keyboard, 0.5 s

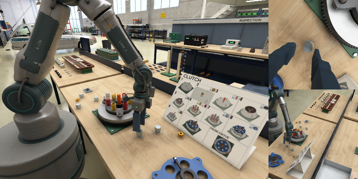R 29 429 542, 0 100 0, 40 0 92, 45. Base. Camera 494, 0 42 91, 100 1 0

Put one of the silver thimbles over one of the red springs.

> f1 w2
